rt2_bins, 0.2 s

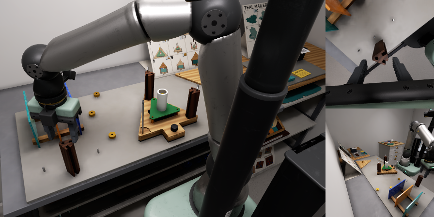R 314 355 168, 0 0 -100, -58 -81 0, 54. Base. Camera -210 366 660, 66 -40 -63, -48 -88 6

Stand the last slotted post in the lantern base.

0 128 128 115 128 128 128 129 128 128 128
